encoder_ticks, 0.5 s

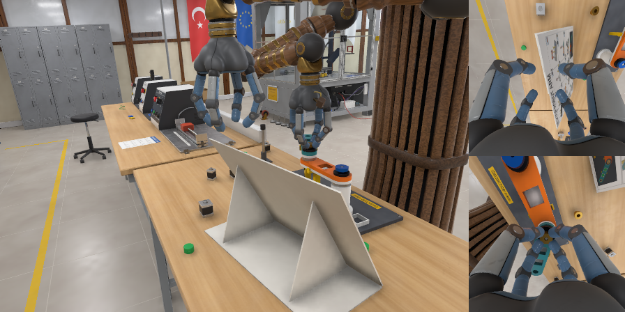R joints 12 66 -90 120 69 -102 164, 416 121 188, -1 0 -100, 54 -84 0, 21, tips 0 -21 180, 19 -1 178, -1 20 179, -22 -1 179. L joints 50 87 -83 97 87 -97 100, 714 285 328, 0 0 -100, -61 -79 0, 70, tips 0 45 179, 45 0 179, 0 -45 178, -45 0 179. Torso joints 408. Base. Camera 890 993 491, -24 -91 -33, -96 27 -6
2180,2795,1027,3413,2832,888,3910,21,0,-21,180,19,-1,178,-1,20,179,-22,-1,179,2616,3036,1100,3157,3043,945,3184,70,0,45,179,45,0,179,0,-45,178,-45,0,179,408,0,0,2048

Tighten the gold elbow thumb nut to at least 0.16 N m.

2181,2801,1022,3412,2835,895,3848,24,0,-22,180,21,-1,178,-1,21,178,-24,-1,179,2615,3036,1100,3156,3043,945,3184,70,0,45,178,45,0,179,0,-45,178,-45,0,179,408,0,0,2048
